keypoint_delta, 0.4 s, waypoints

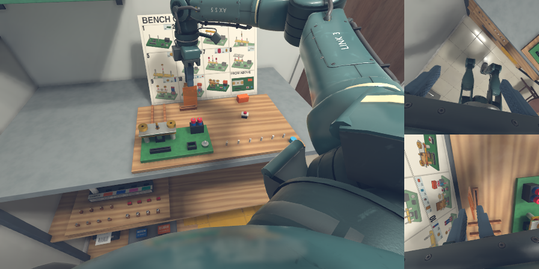R -43 319 562, 0 100 -1, 29 -1 -96, 19. L -360 102 68, 0 100 0, 76 0 65, 110. Base. Head -40 46. Camera 442, 0 72 70, 100 0 0

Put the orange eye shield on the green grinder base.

R504509501501501501501501501 B500500500
